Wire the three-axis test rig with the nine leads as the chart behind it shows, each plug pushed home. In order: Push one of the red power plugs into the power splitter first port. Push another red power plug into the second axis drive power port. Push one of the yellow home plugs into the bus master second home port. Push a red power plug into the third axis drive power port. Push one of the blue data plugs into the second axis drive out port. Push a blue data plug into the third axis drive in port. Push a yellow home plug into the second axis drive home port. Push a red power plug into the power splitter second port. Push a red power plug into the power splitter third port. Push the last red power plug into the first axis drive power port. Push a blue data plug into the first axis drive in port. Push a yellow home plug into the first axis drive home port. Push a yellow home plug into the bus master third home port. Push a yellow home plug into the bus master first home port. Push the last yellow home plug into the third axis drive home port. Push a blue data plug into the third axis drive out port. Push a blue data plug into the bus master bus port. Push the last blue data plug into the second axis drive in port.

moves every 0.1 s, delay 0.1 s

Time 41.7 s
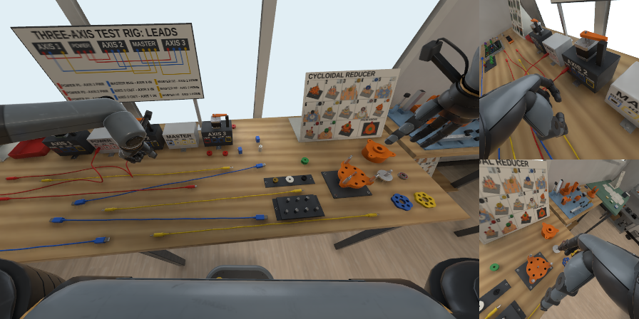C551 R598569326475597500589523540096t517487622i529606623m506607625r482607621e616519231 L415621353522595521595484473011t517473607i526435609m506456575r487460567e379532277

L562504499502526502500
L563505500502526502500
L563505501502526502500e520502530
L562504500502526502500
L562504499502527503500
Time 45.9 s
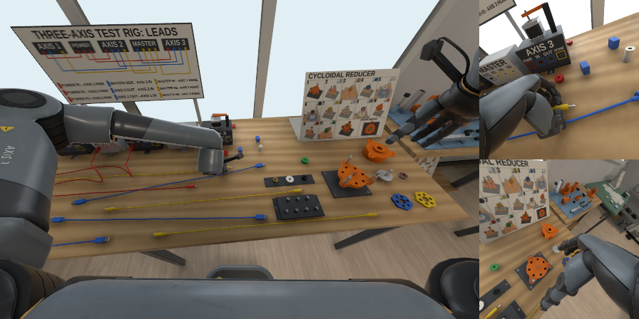C551 R598569326475597500589523540096t517487622i529606623m506607625r482607621e616519231 L481641353525597505539494408000t517465606i525445608m506456571r487460563e407545309

L500481500t501497499m500500497r500500497
L497473500500497500500m500500497r500500497
L491466500499490499500t501496499i500504499m500500497
L484469499498483499500t501495499i500505498m500500497r500499497
L478480499497476499500t501494498i500506497m500500497
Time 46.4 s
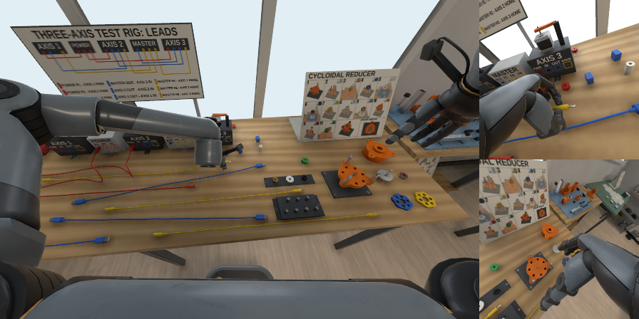C551 R598569326475597500589523540096t517487622i529606623m506607625r482607621e616519231 L479628353526596507548493412000t517465607i525445609m506456566r487460559e403538305

L474490498496472498500t501493497i499507496m500499498
L473494499497471498500t501492497i499508496m500499498r500499499
L473496499497471498500t502491496i500508495e498498498
L474496498497470498500t502490495i499509494r500499499
L473495498497470499500
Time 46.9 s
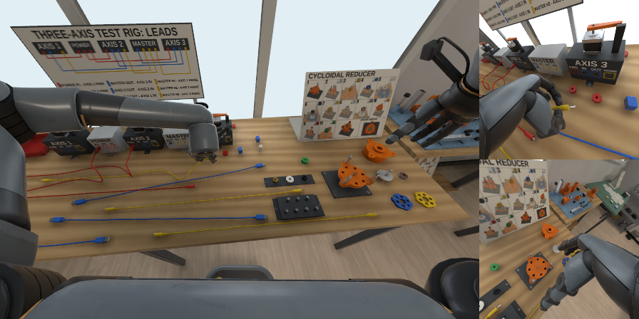C551 R598569326475597500589523540096t517487622i529606623m506607625r482607621e616519231 L465623352524596514584486448000t517465607i525445609m506455563r487458557e400537303

L474496498496471499500t502489495i499510494
L474496499496471498500
L474497499497471498500
L473500499497471499500
L474506499497471499500
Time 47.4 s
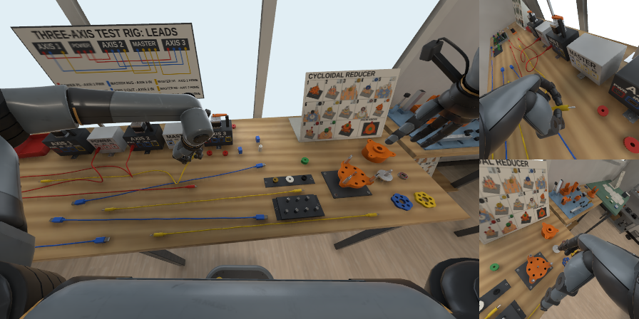C551 R598570326475597500589523540096t517487622i529606623m506607625r482607621e616519231 L450621352518596520598481501000t516464607i525445609m506455563r486457556e397538301

L476510499497474498500
L480512500497478499500
L485511500498484499500
L491508500499490500500
L495504500500494500500t504491496i499509495
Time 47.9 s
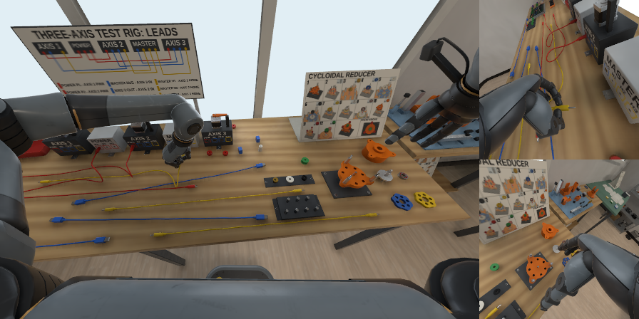C551 R598570326475597500589523540096t517487622i529606623m506607625r482607621e616519231 L440626352512597522589480541000t516464607i525445609m506455563r486457556e396543301

Lt504495498i500506497
Lt503496499i499505498
hold
Lt502495498
hold
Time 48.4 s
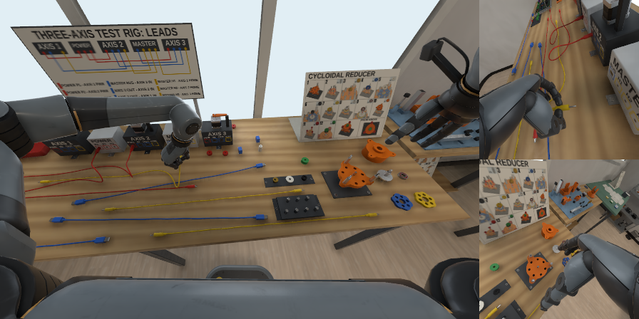C551 R598570326475597500589523540096t517487622i529606623m506607625r482607621e616519231 L439627352511597522588480544000t517465608i525445609m506455563r486457556e396543301

hold
hold
hold
L497503511
L495507523500501500500
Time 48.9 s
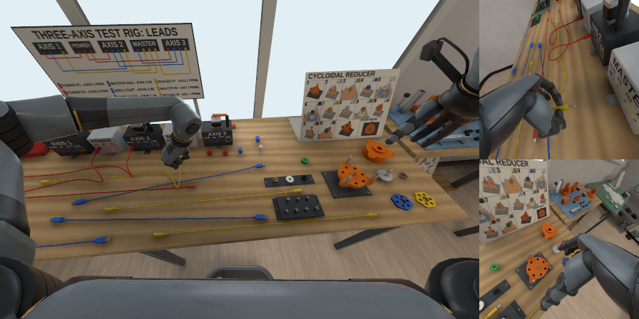C551 R598570326475597500589523540096t517487622i529606623m506607625r482607621e616519231 L439627352511597522588480544000t518465608i525445609m506455563r486457556e396543301

L495510531
L496511533t502494497i500506496
L497509530t502492497i500507496
L498505525t502491496i500508495
L499502518i499509495
